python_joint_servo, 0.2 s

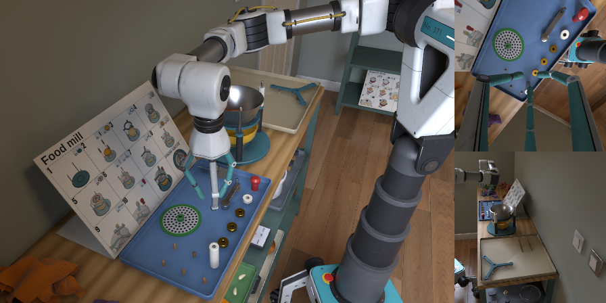R joints 79 14 -81 77 -102 94 89, 534 63 148, -1 0 -100, -89 46 1, 35, tips 0 -24 199, 21 12 200, -21 12 200. Torso joints 456. Base. Camera 574 624 717, -11 -79 -61, -99 13 1
arm.servo_j([1.380, 0.243, -1.419, 1.345, -1.778, 1.636, 1.555])
arm.gripper.move(0.035)
arm.move_thumb(0.000, -0.024, 0.199)
arm.move_index(0.021, 0.012, 0.200)
arm.move_middle(-0.021, 0.012, 0.200)
torso.move(0.456)
base.move(0.000, 0.000, 0.000)

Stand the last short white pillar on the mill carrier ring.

arm.servo_j([1.370, 0.094, -1.434, 1.201, -1.806, 1.603, 1.549])
arm.move_middle(-0.021, 0.012, 0.199)
